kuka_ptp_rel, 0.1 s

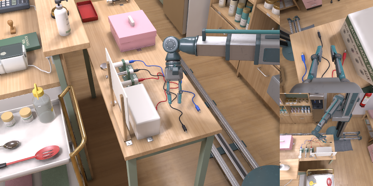R joints -56 82 85 95 38 -96 -110, 265 562 86, -62 17 -76, 26 97 0, 26. Torso joints 709. Camera -562 936 988, 70 -19 -69, -29 -96 -3

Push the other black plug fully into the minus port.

PTP_REL {A1 -1.28, A2 -0.40, A3 -1.7, A4 -1.7, A5 -0.12, A6 -0.56, A7 -1.71}
